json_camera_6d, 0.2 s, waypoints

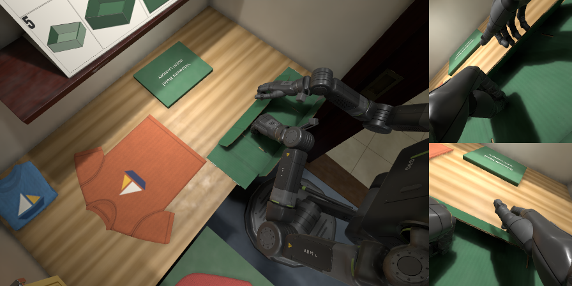R 217 -154 951, -26 55 80, -77 -61 17, 0, tips 64 96 79, 23 81 105, 5 84 111, -14 78 106, -32 67 91. L 189 -52 932, -13 26 96, 56 81 -15, 0, tips 11 -44 124, 21 -47 125, 4 -52 126, -13 -51 122, -28 -53 109. Base. Camera 857, 6 -35 -93
{"right": {"position": [0.217, -0.154, 0.951], "rotation": [-0.580, 0.570, -0.582, -0.772, -0.613, 0.169], "gripper": 0.000, "thumb": [0.064, 0.096, 0.079], "index": [0.023, 0.081, 0.105], "middle": [0.005, 0.084, 0.111], "ring": [-0.014, 0.078, 0.106], "little": [-0.032, 0.067, 0.091]}, "left": {"position": [0.189, -0.052, 0.932], "rotation": [0.817, -0.520, 0.248, 0.562, 0.814, -0.146], "gripper": 0.000, "thumb": [0.011, -0.044, 0.124], "index": [0.021, -0.047, 0.125], "middle": [0.004, -0.052, 0.126], "ring": [-0.013, -0.051, 0.122], "little": [-0.028, -0.053, 0.109]}, "base": [0.000, 0.000, 0.000]}

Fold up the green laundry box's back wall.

{"right": {"position": [0.219, -0.149, 0.957], "rotation": [-0.588, 0.561, -0.583, -0.767, -0.615, 0.182], "gripper": 0.000, "thumb": [0.064, 0.096, 0.079], "index": [0.023, 0.080, 0.105], "middle": [0.005, 0.084, 0.111], "ring": [-0.014, 0.079, 0.106], "little": [-0.031, 0.065, 0.090]}, "left": {"position": [0.186, -0.045, 0.945], "rotation": [0.815, -0.521, 0.255, 0.566, 0.810, -0.156], "gripper": 0.000, "thumb": [0.015, -0.051, 0.121], "index": [0.021, -0.046, 0.123], "middle": [0.004, -0.048, 0.124], "ring": [-0.013, -0.051, 0.122], "little": [-0.028, -0.053, 0.109]}, "base": [0.000, 0.000, 0.000]}
